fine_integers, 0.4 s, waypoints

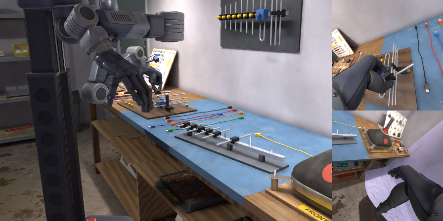R 291 -460 263, 0 0 -100, 94 -34 0, 96, tips 15 -12 123, 21 106 124, 4 106 125, -13 107 122, -28 104 102. L 261 416 133, 10 -1 -99, -50 -86 -4, 6, tips 15 -32 124, 16 -60 125, 7 -45 63, -10 -42 56, -22 -42 51. Base. Camera 464 -1270 452, -9 97 -24, 100 9 -4
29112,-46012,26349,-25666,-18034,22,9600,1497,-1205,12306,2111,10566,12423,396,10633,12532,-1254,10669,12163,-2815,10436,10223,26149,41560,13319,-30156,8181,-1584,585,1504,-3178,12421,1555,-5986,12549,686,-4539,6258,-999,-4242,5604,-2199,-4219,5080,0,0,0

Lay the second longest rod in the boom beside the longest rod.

29106,-46025,26369,-25670,-18036,14,9600,1492,-1200,12307,2113,10562,12425,393,10631,12533,-1256,10666,12164,-2816,10434,10224,33301,29282,13302,-27846,14641,-1494,0,1619,-4226,12132,1693,-4964,12210,680,-4454,6303,-1046,-4190,5669,-2164,-4220,5066,-3,3,2
